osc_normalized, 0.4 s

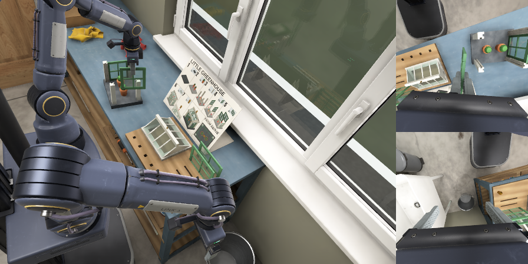R 361 -391 1106, 0 0 -100, 0 100 0, 110. L 410 414 1037, 0 0 -100, 23 97 0, 5. Base. Camera 141 -576 1845, 38 53 -76, 90 -42 16

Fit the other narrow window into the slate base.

[0.000, 0.002, 0.001, 0.000, 0.000, 0.000, -1.00, -0.113, 0.424, 0.000, -0.005, 0.004, 0.276, 1.00, 0.000, 0.000, 0.000]
